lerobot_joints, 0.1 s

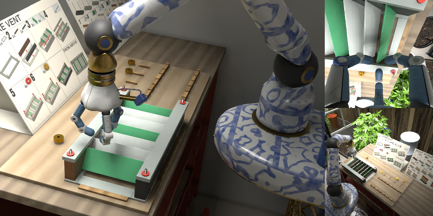R joints -41 35 -7 89 5 57 -36, 472 302 111, -1 0 -100, 36 93 0, 29, tips 0 -22 133, 19 11 133, -19 11 132. Torso joints 535. Camera 147 1092 707, 19 -84 -51, -96 -28 9
{"j1.pos": -40.7, "j2.pos": 34.9, "j3.pos": -6.7, "j4.pos": 88.9, "j5.pos": 4.9, "j6.pos": 56.7, "j7.pos": -36.2, "grip.pos": 20, "thumb_x.pos": 0.0, "thumb_y.pos": -22.4, "thumb_z.pos": 132.8, "index_x.pos": 19.3, "index_y.pos": 11.2, "index_z.pos": 132.8, "middle_x.pos": -19.4, "middle_y.pos": 11.4, "middle_z.pos": 132.4, "t1.pos": 535.4}

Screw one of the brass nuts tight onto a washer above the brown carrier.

{"j1.pos": -30.6, "j2.pos": 40.4, "j3.pos": 0.2, "j4.pos": 80.2, "j5.pos": -0.3, "j6.pos": 59.2, "j7.pos": -67.5, "grip.pos": 20, "thumb_x.pos": 0.0, "thumb_y.pos": -22.3, "thumb_z.pos": 132.8, "index_x.pos": 19.6, "index_y.pos": 11.3, "index_z.pos": 132.9, "middle_x.pos": -19.6, "middle_y.pos": 11.2, "middle_z.pos": 132.4, "t1.pos": 535.4}
